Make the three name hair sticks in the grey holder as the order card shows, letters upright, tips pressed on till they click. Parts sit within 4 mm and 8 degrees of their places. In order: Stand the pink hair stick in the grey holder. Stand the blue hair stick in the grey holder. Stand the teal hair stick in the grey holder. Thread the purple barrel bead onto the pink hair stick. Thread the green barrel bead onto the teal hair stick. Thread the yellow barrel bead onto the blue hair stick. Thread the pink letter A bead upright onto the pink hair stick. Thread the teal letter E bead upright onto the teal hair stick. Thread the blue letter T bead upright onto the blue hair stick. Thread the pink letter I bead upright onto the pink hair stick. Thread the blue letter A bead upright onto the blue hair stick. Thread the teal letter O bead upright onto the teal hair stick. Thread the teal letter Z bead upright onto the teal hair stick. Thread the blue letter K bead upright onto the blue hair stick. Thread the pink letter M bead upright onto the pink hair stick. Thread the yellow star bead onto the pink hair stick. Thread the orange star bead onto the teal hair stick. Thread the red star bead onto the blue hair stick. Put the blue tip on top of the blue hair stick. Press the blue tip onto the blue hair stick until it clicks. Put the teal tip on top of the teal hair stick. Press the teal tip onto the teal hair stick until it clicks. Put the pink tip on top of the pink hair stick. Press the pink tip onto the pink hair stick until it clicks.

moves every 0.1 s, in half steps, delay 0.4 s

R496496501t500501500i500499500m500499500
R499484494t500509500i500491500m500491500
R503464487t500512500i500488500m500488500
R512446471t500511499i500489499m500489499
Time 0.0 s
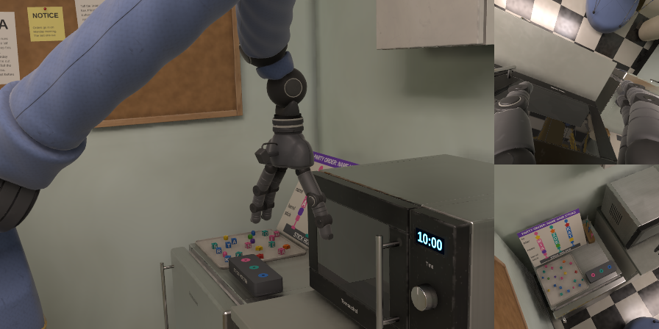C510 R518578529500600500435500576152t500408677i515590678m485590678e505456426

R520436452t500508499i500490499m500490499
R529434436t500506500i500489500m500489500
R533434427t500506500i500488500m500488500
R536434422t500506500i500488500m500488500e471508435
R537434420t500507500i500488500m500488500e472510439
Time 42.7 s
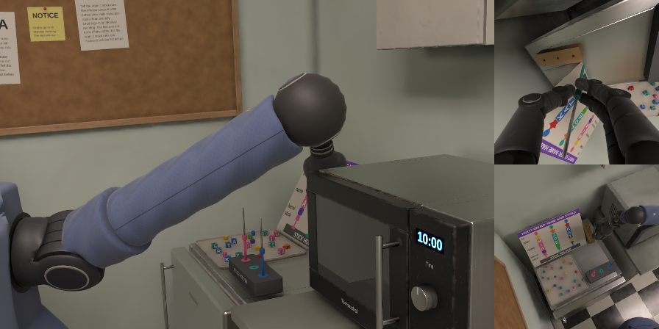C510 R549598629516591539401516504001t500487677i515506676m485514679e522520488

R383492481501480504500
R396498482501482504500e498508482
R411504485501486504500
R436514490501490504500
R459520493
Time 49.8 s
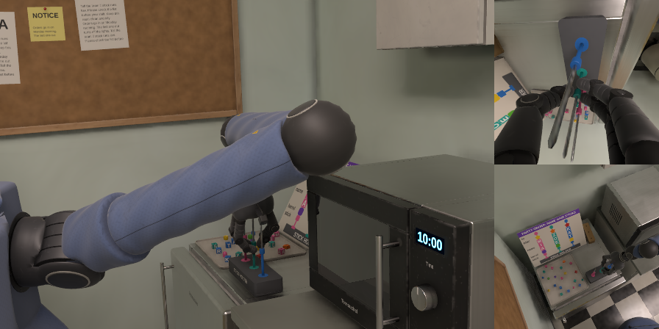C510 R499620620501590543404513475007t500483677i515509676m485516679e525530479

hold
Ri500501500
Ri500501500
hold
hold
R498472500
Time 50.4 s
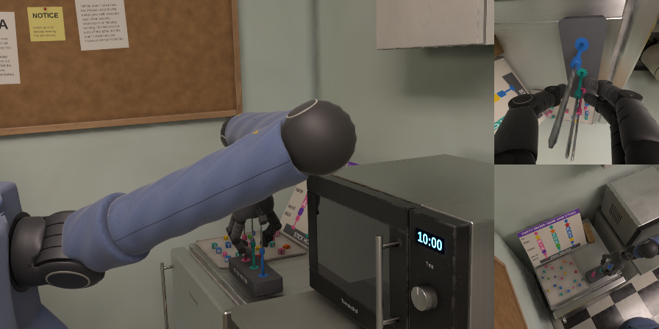C510 R499620620501590543404513475028t500474677i515524678m485525678e524530479

R498446500
R498424498
R498410498
R498398500
R497398505498498500500
R496428528496498499500e500474537
R495460552494498499500e514476573
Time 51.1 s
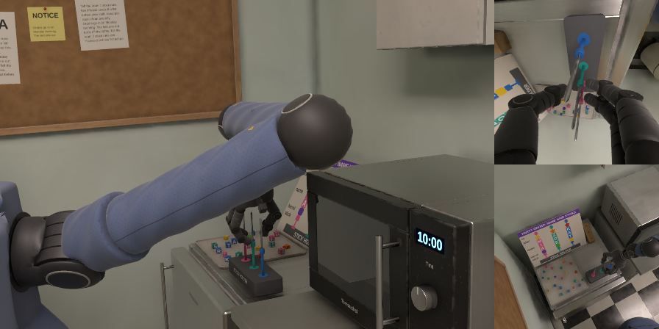C510 R499610620501590543404513475028t500474677i515524678m485525678e522527478

R496480564490498500500
R496488564490498500500
R495494561490498500500
R495498559492498500500
R495500559491498498500
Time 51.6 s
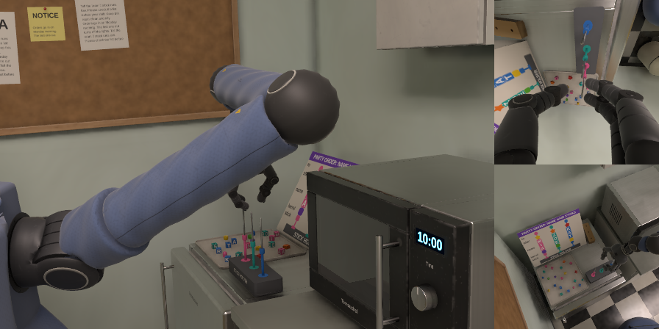C510 R499589626501592540404513474028t500474677i515524678m485525678e519517484

R495500559489498498500
R495502561490498500500e496480591
R495502561490498500500e495484589
R497506560490498500500
R494506563487498499500
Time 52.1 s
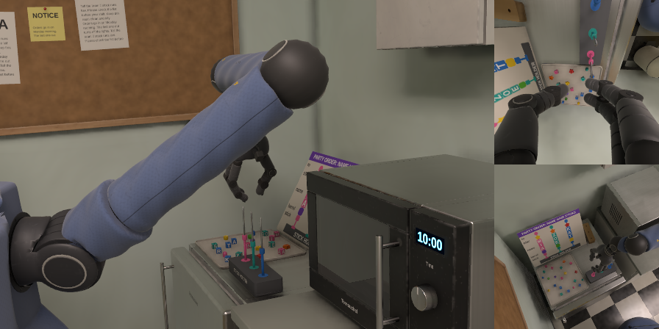C510 R498588642501595530405510471028t500474677i515524678m485525678e517504508

R494508565487498499500
R493512569488496501500
R496518573488496501500
R496524575487498499500
R495534567487498499500e481514609
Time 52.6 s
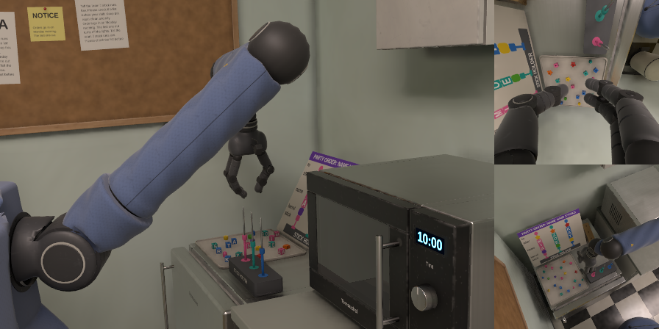C510 R497590660501598518405506468028t500474677i515524678m485525678e511495534

R494544555490498500500e499536597
R498548537494498499500e504534571
R498542519496498499500
R495524503
R495506497500500500500
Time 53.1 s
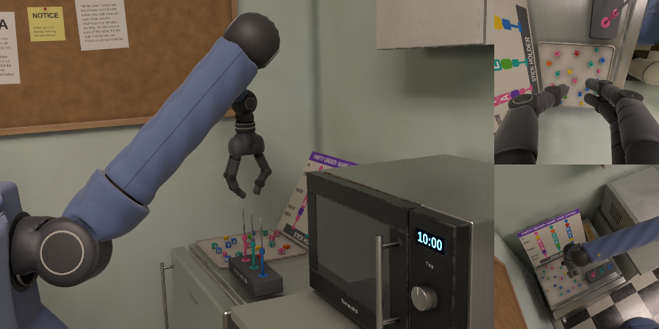C510 R496595678500600506406502465028t500474677i515524678m485525678e501490564

hold
hold
hold
Rt500493502i500507502m500506502
Rt500478505i500524505m500524505
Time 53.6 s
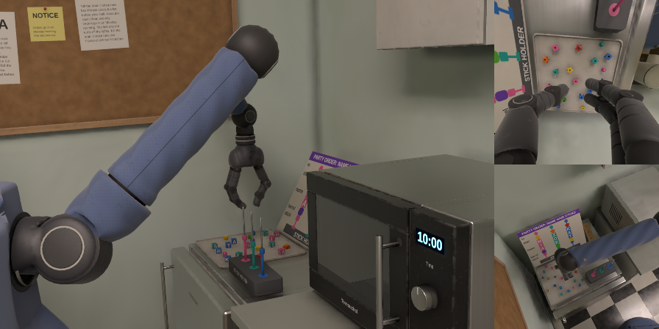C510 R496606685500600500407500464028t500474677i515524678m485525678e501495575

R498496498t500453505i500548504m500548504
Rt500445498i500553498m500553498
Rt500458494i500536495m500536495
Rt500479494i500521495m500521495
Ri500510497m500510497
hold
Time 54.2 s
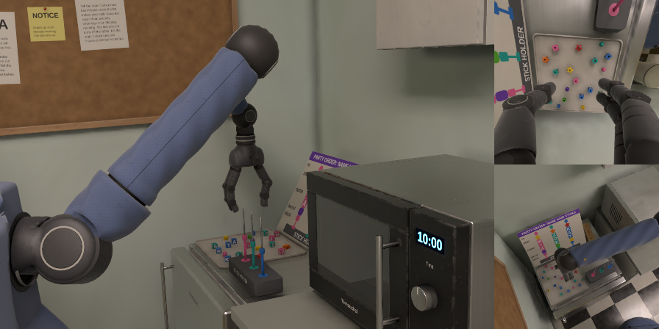C510 R496606685500600500407500464098t500439683i515560684m485560684e501495575

Rt500502499i500499499m500499499
R498500500t500510500i500489500m500489500
R499504504500504500500t500512500i500488500m500488500
R498506509t500511500i500489500m500489500
R498506509500504500500t500508500i500489500m500489500
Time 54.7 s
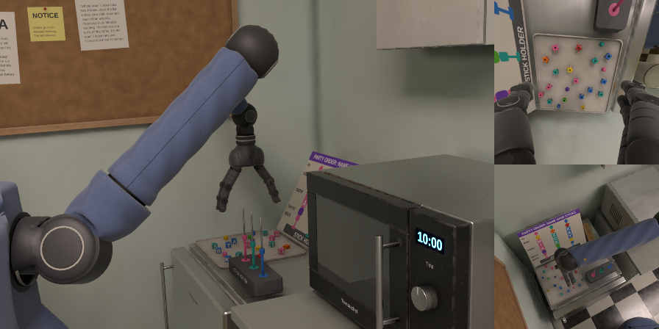C510 R496606685500600500407500464152t500409677i515590678m485590678e501495575

R497506507500504500500t500506500i500489500m500489500
R499506506500506502500t500505500i500489500m500489500
R500508508502506502500t500506500i500489500m500489500
R500510510502506500500t500507500i500489500m500489500
R498510511500508500500t500508500i500488500m500489500
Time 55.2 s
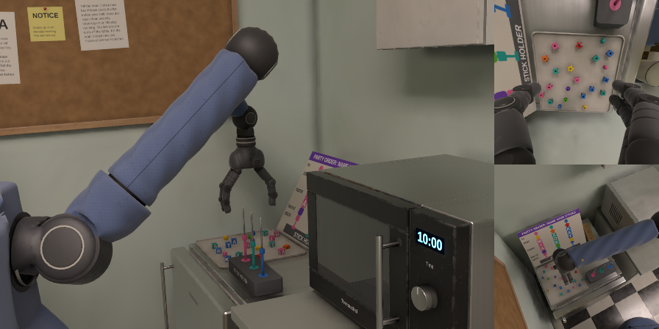C510 R496608687500600499406500467124t500425677i515572678m485572678e500496577

R499512513500510502500t500509500i500488500m500489500
R499514513500510502500t500509499i500488496m500489497
R501514512500510500500t500509499i500488490m500488492
R499512513500510500500t500509500i500487484m500488487
R498512511500510502500t500509500i500489486m500488485
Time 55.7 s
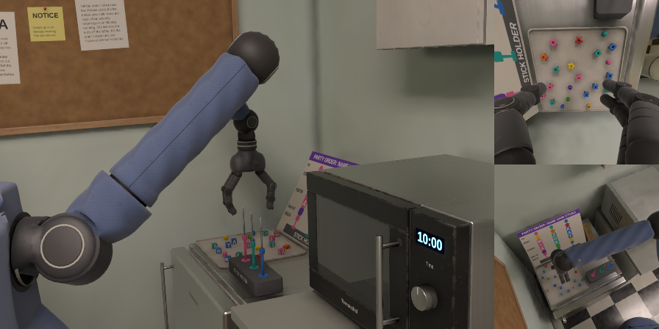C510 R496611690499600500404499473096t500435677i515554678m485555678e501498580

R498514511500510502500t500512493i500489492m500489490
R500516510500512500500t500512488i500490497m500490495
R499518513500512500500t500512485i500488500m500490499
R499516513500512502500t500511489i500495500m500494500
R500516510500512502500t500509494i500495500m500495500
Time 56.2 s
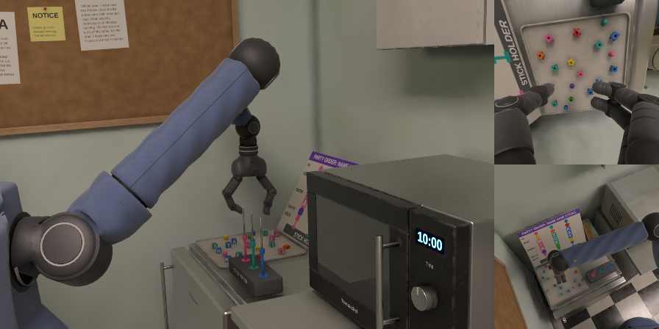C510 R496616694497600500402497482061t500450676i515533661m485534663e502502585

R500518510500512502500t500507498i500497500m500495500
R498516511502512500500t500505500
R498516511502512500500t500505500
R497516507500510502500t500507500
R499514504500508502500
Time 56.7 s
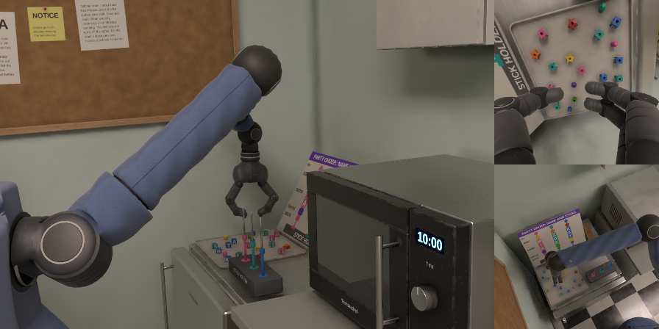C510 R497622698496600499400496494031t500469659i515522660m485523660e503506589

R499512504500506500500t500501499i500499499
R498512502500506500500t500501498i500498499m500498499
R497514503500508500500t500500499i500499500m500499500
R498514502500508502500t500502499i500499499m500498499
R498512500500506502500t500502501i500501500m500501500
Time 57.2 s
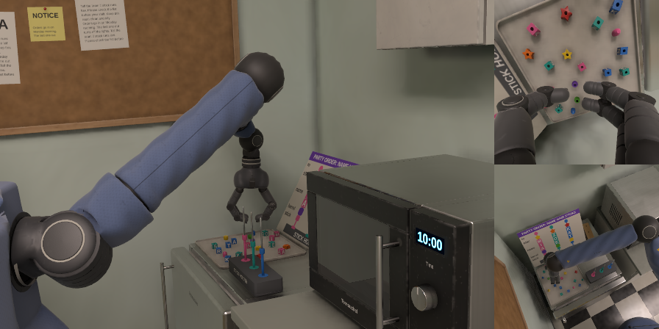C510 R497627700495600500400495503020t500477659i515520660m485520660e504509592

R500510498500504500500
R498508498500504500500i500501501
R498508500
R500508498500502500500
R498508498
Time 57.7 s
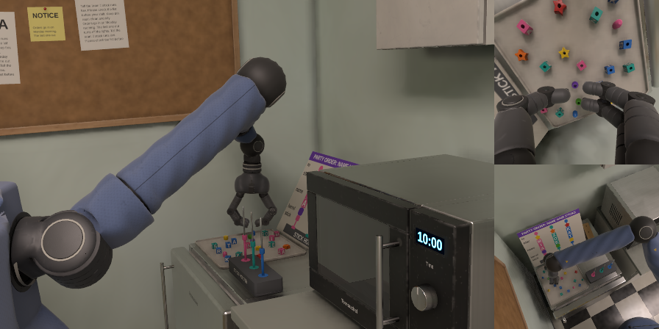C510 R497631702494600500401494509017t500478658i515518659m485518660e505512594

R498506498502502500500
R498504498
R498502498500502500500
R498502498
hold
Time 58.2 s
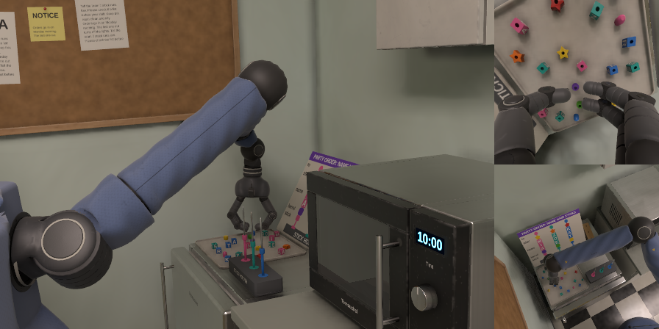C510 R497634702494600499401494511018t500479659i515520660m485519660e506514595

R498500498
R498500498
hold
R497500497
hold
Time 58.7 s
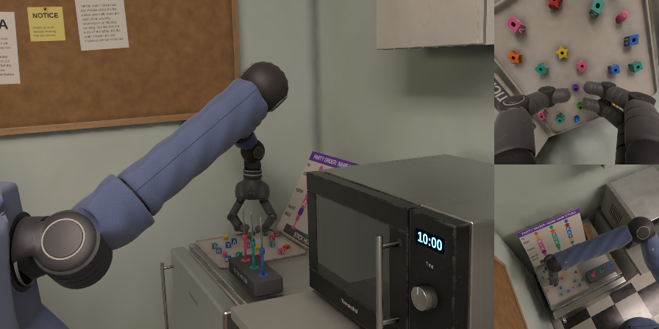C510 R497636702494600500401494513018t500479659i515520660m485519660e507515595

R500498498
hold
R498498498
hold
hold
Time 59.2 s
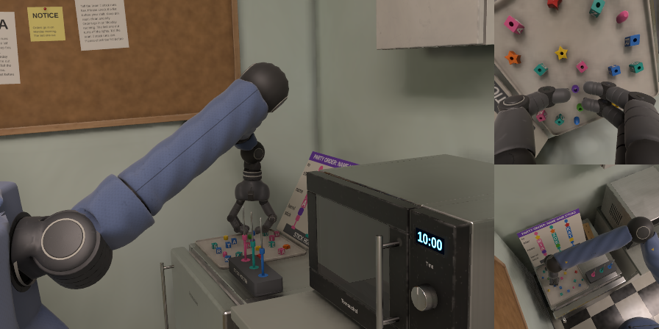C510 R497637702494600500401494513018t500479659i515520660m485519660e507515595

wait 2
R499510496
R499522494
R499528494
R497528497
R498524498
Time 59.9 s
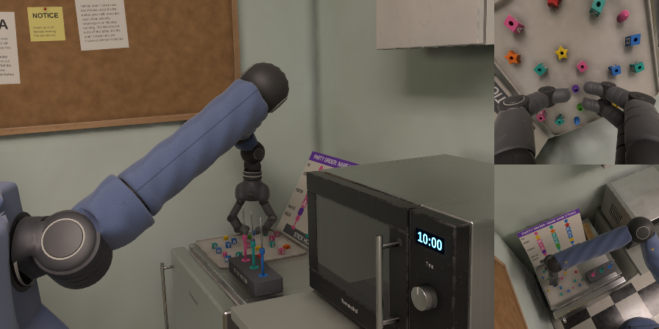C510 R497637702494600500401494513018t500479659i515520660m485519660e507516595

R498516498
R498508498
hold
Rt500499501
hold
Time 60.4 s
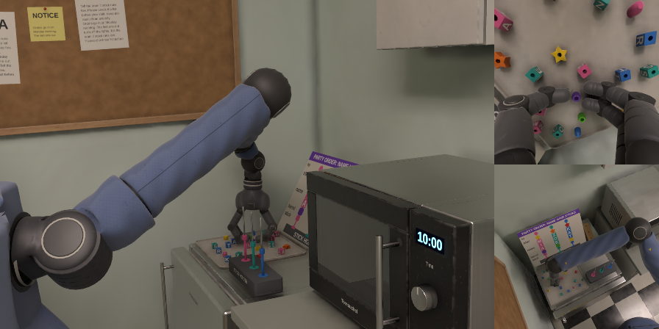C510 R497645701494600499401494513018t500479659i515520660m485519660e508519596

Rt500499502
R497498497
Rt500502502i500496500m500496500
Rt500504501i500495500m500495500
Ri500495500m500495500
Rt500503500i500495500m500495500
R498498498t500498500i500495500m500500501
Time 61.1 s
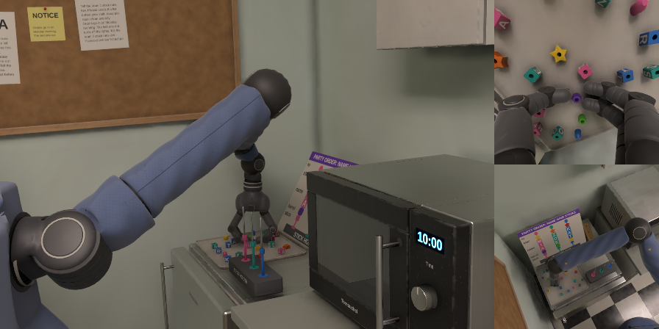C510 R497645701495600500401495513017t500480658i515519660m485519660e508519597

Ri500495500m500501500
Ri500495500
Rt500501500i500500499m500498499
Rt500503500i500500499m500496499
Ri500500499
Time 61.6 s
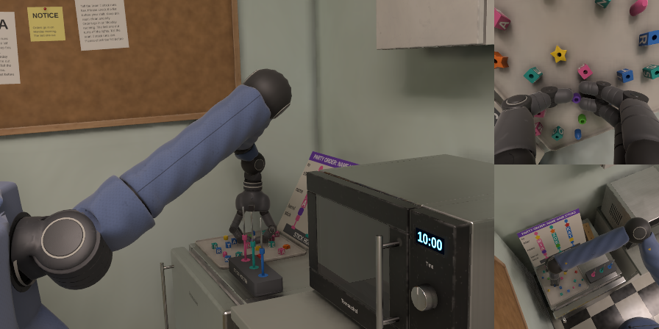C510 R497645701494600500401495513008t500483658i515512660m485515661e509519596

hold
R498494498
R498492498i500499500
R498488498t500502499m500496499
R498484498
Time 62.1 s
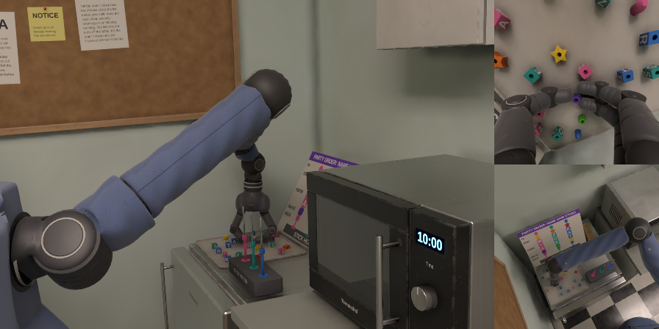C510 R497645701494600500401494513006t500483658i515509659m485514660e509519596

R498478498
R497476497
R498476498
R498478498
R500486498
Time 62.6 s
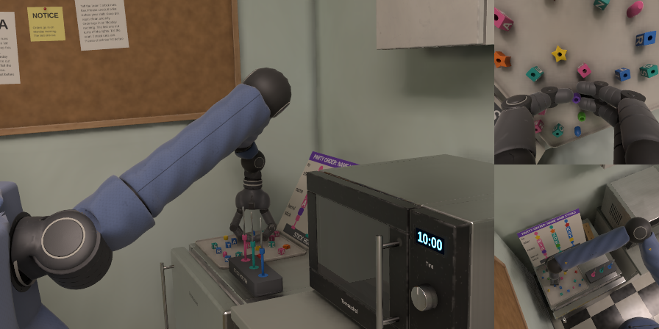C510 R497643701494600500401494513005t500483658i515509659m485514661e508519596

hold
hold
hold
R496472493
R497448486
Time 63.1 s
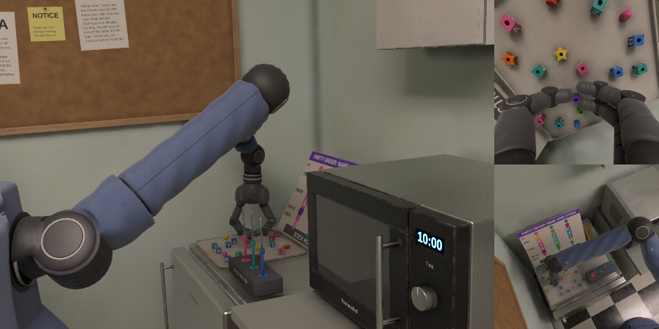C510 R497639701494600500401494512005t500483658i515508659m485514661e507516595

R495430470
R494424454
R492420436e514476442
R491420424
R491426416
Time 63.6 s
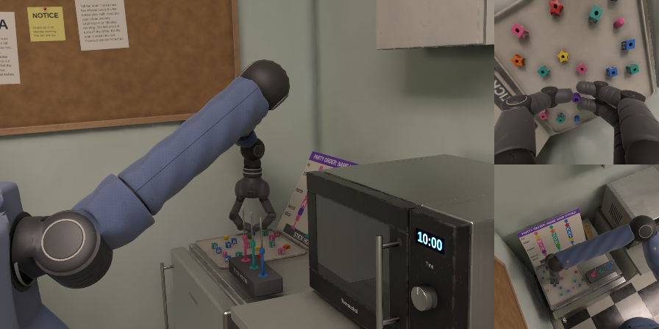C510 R497632699494600500401494513005t500483658i515508659m485514661e507514593

R490430412
R490434410
R490434408
R491436406
R489438404
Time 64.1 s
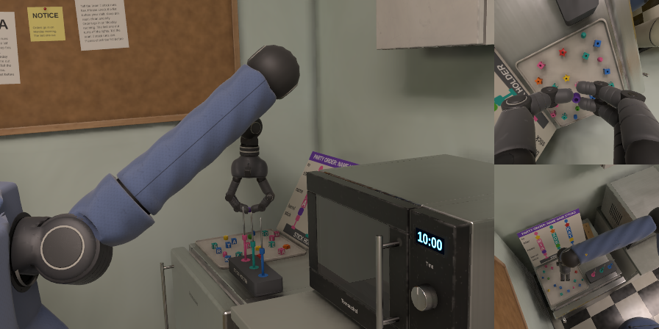C510 R495613681494600501401494513005t500483658i515508659m485514661e511506573

R489442404
R490446408
R492456418e491478430
R492468430e469456433
R493488448e464456451
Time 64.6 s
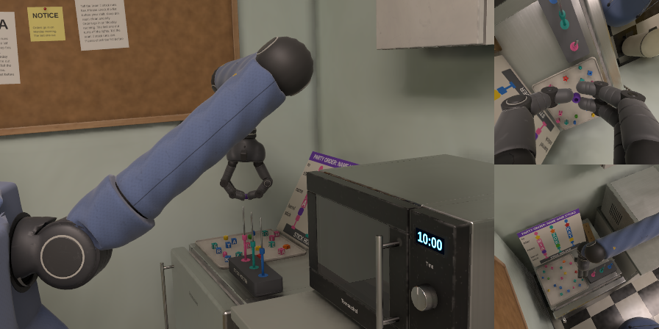C510 R493596656494600501401494513005t500483658i515508659m485514661e516503548

R494508466e473470471
R498516484e481480488
R499512494e487488497
R498504498e496496499
R497500497
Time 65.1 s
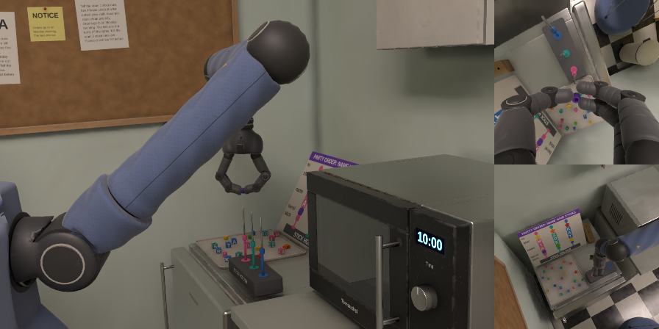C510 R492589638495600501401495513005t500483658i515508659m485514661e512496528

hold
R498498498
hold
hold
R496506499
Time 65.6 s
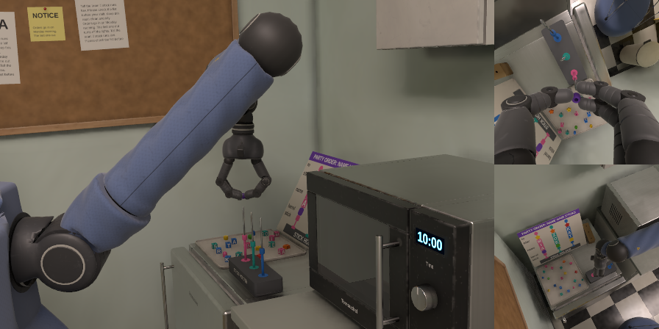C510 R492592636494600500401494513005t500483658i515508659m485514661e509492526

R494514499
R496520499
R497520497
R497518497
R498514498
